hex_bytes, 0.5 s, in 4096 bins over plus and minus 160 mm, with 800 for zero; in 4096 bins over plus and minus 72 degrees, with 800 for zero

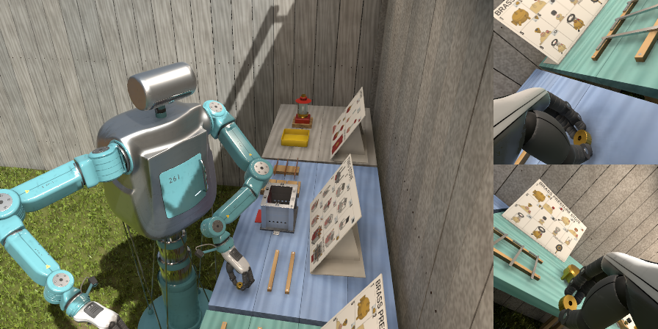R -357 931 704, 36 91 -21, 79 -42 -45, 18, tips 16 30 124, 25 62 126, 6 62 125. L -59 1057 1026, 0 100 0, -85 0 52, 18, tips 16 -31 124, 24 -64 125, 6 -64 125. Base. Camera 1073, -2 50 87, 100 3 0

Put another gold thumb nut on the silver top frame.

BB09148E1851864639F8280080080080080080080080080047387D59C806807766F8C800800800800800800800800800800800800
